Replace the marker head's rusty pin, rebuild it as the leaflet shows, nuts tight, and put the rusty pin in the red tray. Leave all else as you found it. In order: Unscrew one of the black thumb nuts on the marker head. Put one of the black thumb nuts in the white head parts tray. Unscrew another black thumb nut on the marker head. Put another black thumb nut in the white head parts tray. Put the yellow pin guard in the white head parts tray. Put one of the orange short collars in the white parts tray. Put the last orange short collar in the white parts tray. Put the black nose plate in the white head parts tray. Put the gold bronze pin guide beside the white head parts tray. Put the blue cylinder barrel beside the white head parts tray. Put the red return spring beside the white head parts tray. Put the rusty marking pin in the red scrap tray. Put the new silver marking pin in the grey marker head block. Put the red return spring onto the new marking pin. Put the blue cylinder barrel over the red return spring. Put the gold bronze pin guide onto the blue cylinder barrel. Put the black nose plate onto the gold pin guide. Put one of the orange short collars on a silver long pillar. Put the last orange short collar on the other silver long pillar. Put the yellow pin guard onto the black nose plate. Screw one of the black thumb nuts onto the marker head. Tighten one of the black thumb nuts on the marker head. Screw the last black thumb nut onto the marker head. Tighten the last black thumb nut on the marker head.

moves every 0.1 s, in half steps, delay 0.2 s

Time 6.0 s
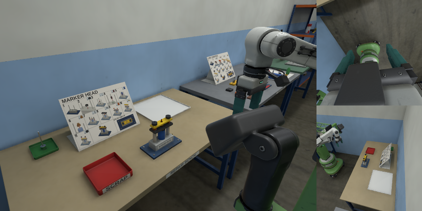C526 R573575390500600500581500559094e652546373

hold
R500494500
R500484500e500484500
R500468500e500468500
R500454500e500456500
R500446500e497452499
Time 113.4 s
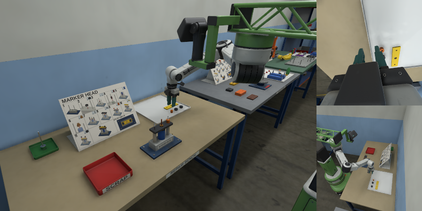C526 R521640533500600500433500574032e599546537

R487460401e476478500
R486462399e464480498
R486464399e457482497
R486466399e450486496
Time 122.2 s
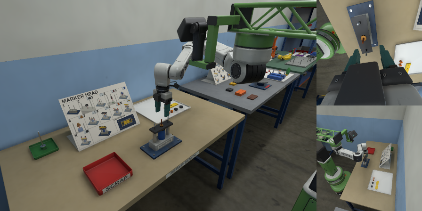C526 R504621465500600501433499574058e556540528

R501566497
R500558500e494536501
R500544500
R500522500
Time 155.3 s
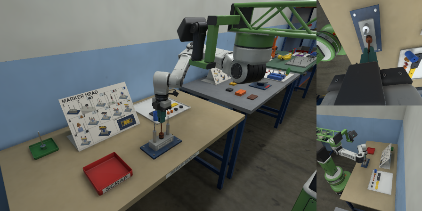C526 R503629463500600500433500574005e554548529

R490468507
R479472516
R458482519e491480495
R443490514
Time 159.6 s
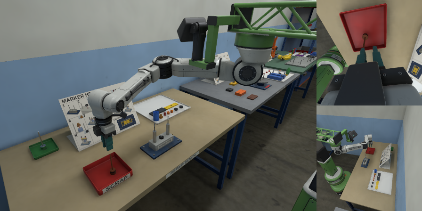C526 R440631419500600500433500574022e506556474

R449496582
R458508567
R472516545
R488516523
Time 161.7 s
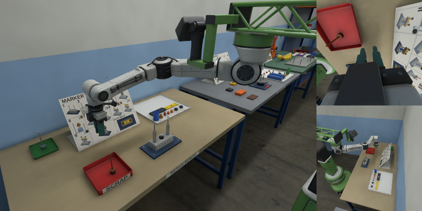C526 R427632441500600500433500574022e505559476

R511500510 B499506500
R511498506 B500506500
R512498508 B500507500
R513498510 B500507500
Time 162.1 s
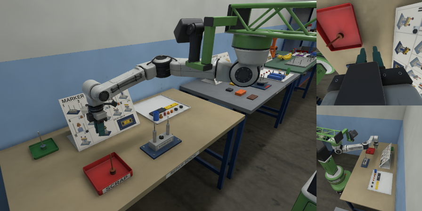C526 R427632441500600500433500574022e504558477

R513500510 B500507500
R516500511 B500508500
R516500511 B500509500
R516500511 B500509500
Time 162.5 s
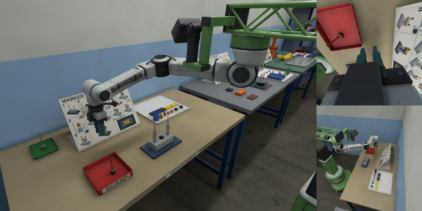C526 R428632441500600500433500574022e503557479

R516498512 B500509499
R517498514 B500510500
R518500512 B500510500
R518500512 B500510500
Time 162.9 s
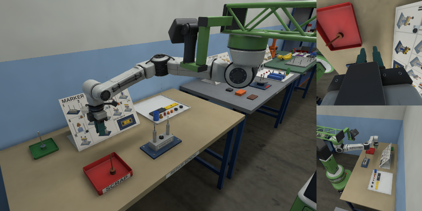C526 R427632441500600500433500574022e502557482

R520498515 B500511500
R519498513e514488522 B500511500
R520500515 B500511500
R522500514 B500512500
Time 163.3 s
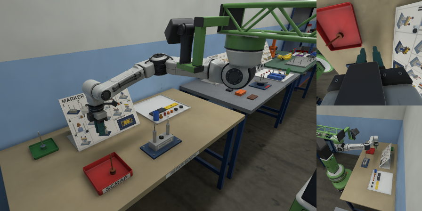C526 R428632441500600500433500574022e501556484

R522502514 B500512500
R522498514 B500512500
R523498518 B500513499
R523500518 B500513500
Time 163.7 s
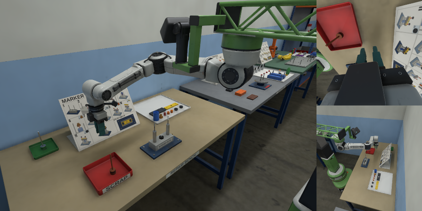C526 R428632442500600500433500574022e500555485

R525500517 B500513500
R525498517 B500514500
R525500517 B500514500
R525500517e519492522 B500514500
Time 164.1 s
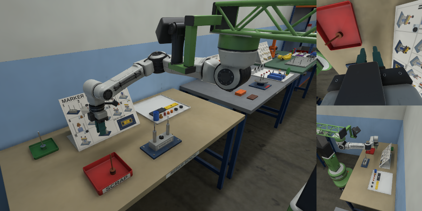C526 R428632442500600500433500574022e499555487

R526500519e518486521 B499514500
R525500517e519490522 B499515500
R528496518 B500515500
R527500521 B500515499
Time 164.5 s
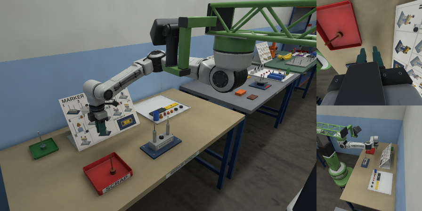C526 R428632442500600500433500574022e498553488

R529498520 B500516500
R528500518 B500516500
R529500520 B500516500
R529498522 B500516500
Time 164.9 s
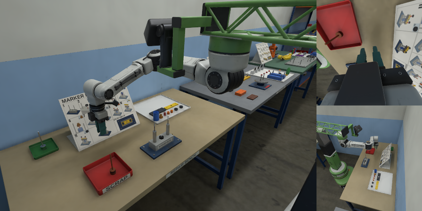C526 R429632442500600500433500574022e498553489

R529500520 B500516500
R529500522 B500516500
R529500520e527492521 B500516499
R529500520e525490522 B500517499
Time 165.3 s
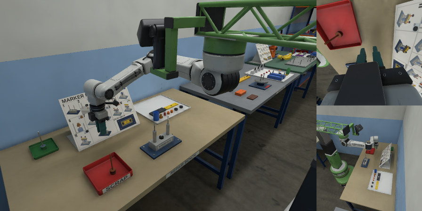C526 R429632443500600500433500574022e498553490

R529500522e528492523 B500517500
R531500521e531498521 B500517500
R532498523 B499517500
R529498522 B499517500
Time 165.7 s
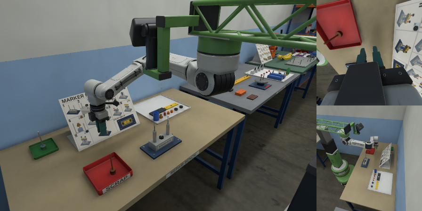C526 R429632443500600500433500574022e498551490

R531500521 B500517500
R530500524e531492517 B500517500
R531500521e528490514 B500517500
R531498521 B500518500
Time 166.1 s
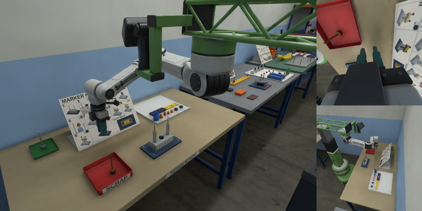C526 R430632443500600500433500574022e499551489

R530498524 B500518500
R531500521 B500517500
R531500521 B500517500
R531500521 B500518499
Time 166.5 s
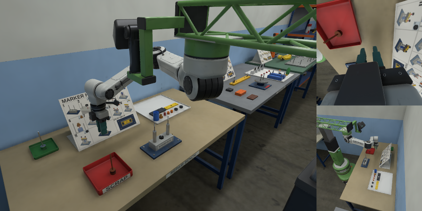C526 R430632443500600500433500574022e499549488

R531500521 B500518500
R532500523e536490512 B500517500
R532500523 B500517500
R532498523 B499517500
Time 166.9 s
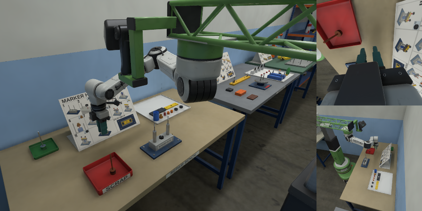C526 R430632444500600500433500574022e501549486

R529498522 B499517500
R531498521 B500517500
R529500522 B500517499
R531500521 B500517499
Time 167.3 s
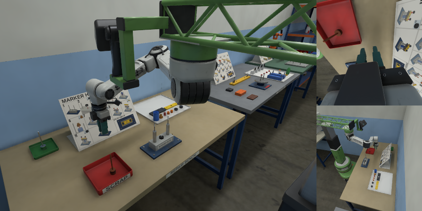C526 R430632444500600500433500574022e502548484

R531500521 B500517500
R529500522e532490503 B500517500
R529500520e529488502 B500517500
R529498520 B500517500
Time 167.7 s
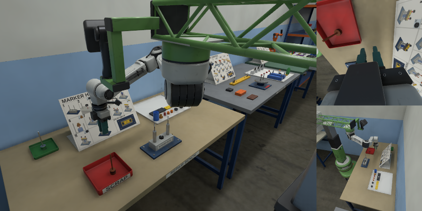C526 R431632444500600500433500574022e504547481

R529498522 B500516500
R531500521 B500516500
R529500520 B500516500
R526500519 B500516500
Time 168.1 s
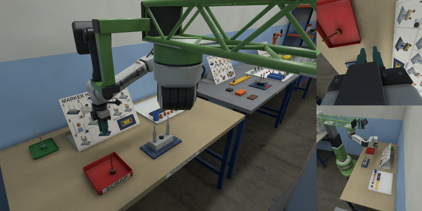C526 R431632445500600500433500574022e506545477

R529500520 B500516500
R529498520 B500515500
R528498518 B499515500
R528500518e525490498 B499515499
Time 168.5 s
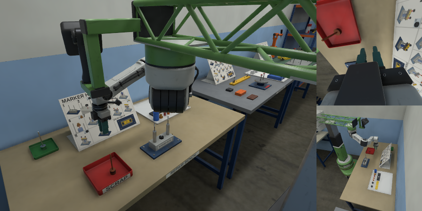C526 R431632445500600500433500574022e507545473

R525500517 B500515499
R526500519 B500515500
R525500517 B500514500
R525498517 B500513500
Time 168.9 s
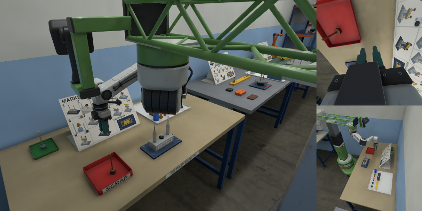C526 R432632445500600500433500574022e508543469

R523500518 B500513500
R523498516 B500514500
R523498516 B500514500
R523500516 B500513500
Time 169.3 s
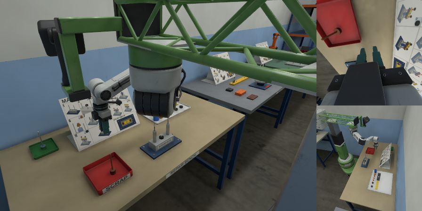C526 R432632445500600500433500574022e510542465

R524500515 B500512500
R522500514 B500512500
R522500514 B500512500
R519500513e519490494 B500511500
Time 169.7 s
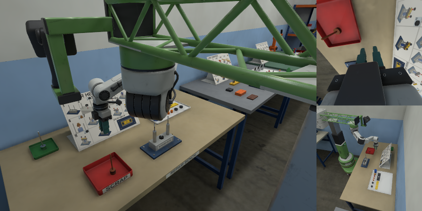C526 R432632445500600500433500575022e511542460

R521498513 B500511500
R519498513 B500511500
R517498514 B500510500
R519500513 B500509500
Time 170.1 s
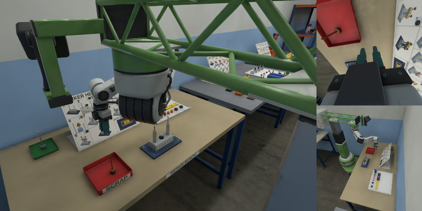C526 R432632445500600500433500574022e511540456

R518500512 B500509500
R516500511 B500510500
R514500511 B500509499
R513500510 B500508499
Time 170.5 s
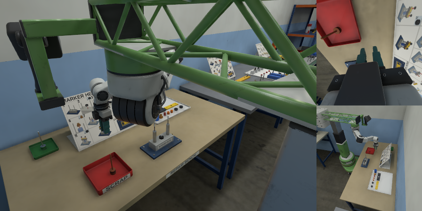C526 R432632445500600500433500574022e511540452

R516500511 B500508500
R515498509 B499508500
R512498508 B499507500
R512498508 B500506500
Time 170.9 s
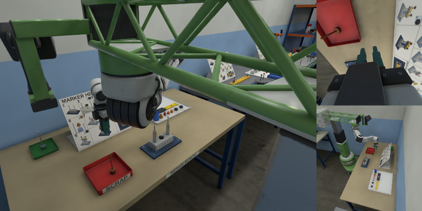C526 R433632445500600500433500575022e512539449

R510500509 B500506500
R511500506 B500506500
R509500505 B500506500
R508500508 B500505500
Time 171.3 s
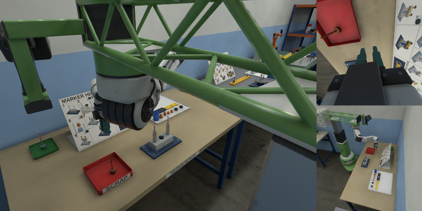C526 R433632445500600500433500575022e512539447

R510498507 B500504500
R509498505 B500504500
R506500504e505492498 B500504500
R504500505 B500503500
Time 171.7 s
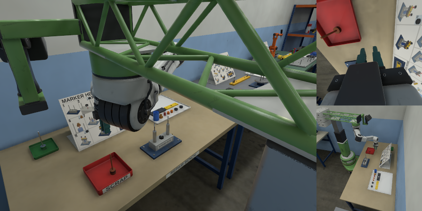C526 R433632445500600500433500575022e512539445

R506500504 B500502500
R505500502 B500502500
B500502500
R501498502
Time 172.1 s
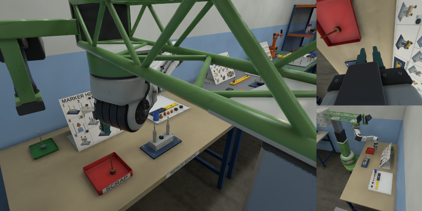C526 R433632446500600500433500575022e511538444

B500501500
R503500501
hold
hold
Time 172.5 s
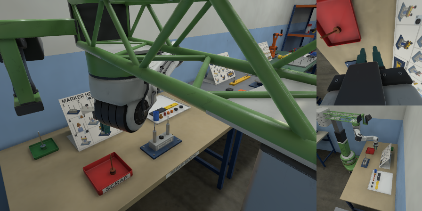C526 R433632446500600500433500575022e511538443

hold
R484500489500510500500
R466500478500522500500
R438500464500530500500
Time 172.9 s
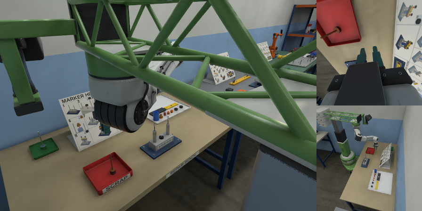C526 R432632445500600500435500576022e510538444

R416498454500534500500
R402500452500538500500e404522530
R397500456500542500500e395520525
R392500465500544500500e387522517
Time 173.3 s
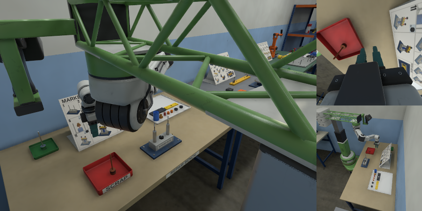C526 R416632436500600500456500590022e495543449

R390502474500546500500e389524510
R390502483500548500500e394524503
R388500495501550502500e395522496
R389502506501550502500e402524491
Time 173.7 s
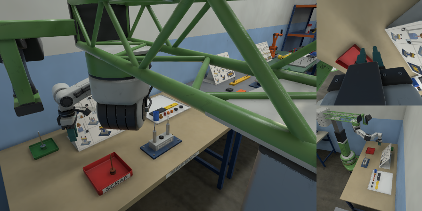C526 R390633431501600500493500600022e472547452

R390502518500550500500e404522486
R393506530500548500500e408520480
R396504542501548502500e411516476
R401506553501546502500
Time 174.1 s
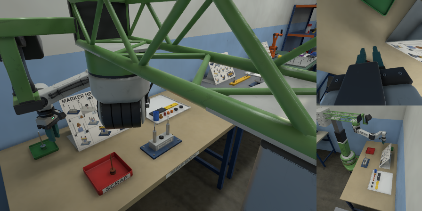C526 R367634435501600500529500596022e451552449

R407502561501542502500
R414506567501540502500e416522463
R422506570503536501500e415518457
R442504561503530501500e430516461
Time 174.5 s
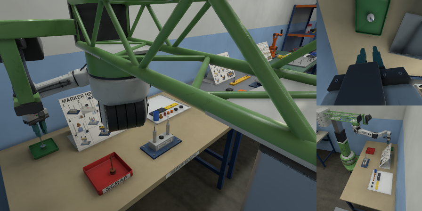C526 R349635446500600499554501584022e433557442

R462502543501526502500e454510470
R483500525501516502500e480504485
hold
hold
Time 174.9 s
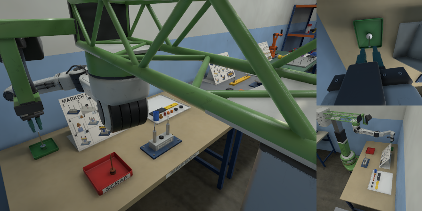C526 R340636455500600499569501573022e422559435

hold
hold
R498514501
R498528501
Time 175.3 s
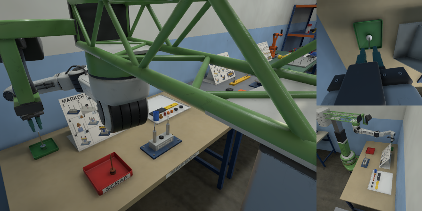C526 R340635455500600499569500573022e422559435

R498536501
R501532502
R500520500
hold
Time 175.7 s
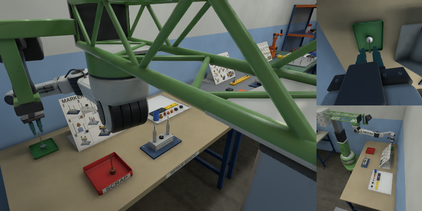C526 R340643456500600499569500573022e421563434

hold
hold
R502498499500500500478
hold
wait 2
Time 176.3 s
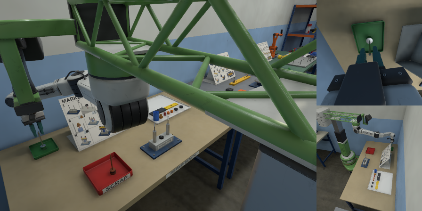C526 R340643455500600500569500573022e421564434

hold
hold
hold
hold
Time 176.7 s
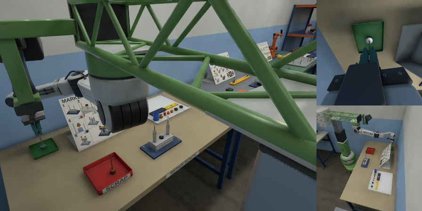C526 R340643455500600500569500573005e421564434

R500490500
R500474500
R505454496
R511440486e522458519
